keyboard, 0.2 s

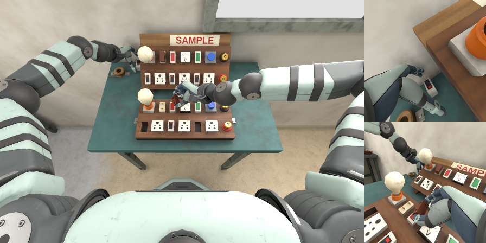R -22 484 334, -63 76 -15, -28 -4 96, 20, tips 13 17 104, 12 62 105, 5 37 55, -8 34 50. L -210 522 567, 39 92 7, 1 7 -100, 81, tips 13 11 103, 18 -96 101, 3 -93 105, -8 -34 55. Base. Head 0 63. Camera 572, 0 89 45, 100 0 0

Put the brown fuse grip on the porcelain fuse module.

R> d30 r2 s4 i4 q13 l8 x15
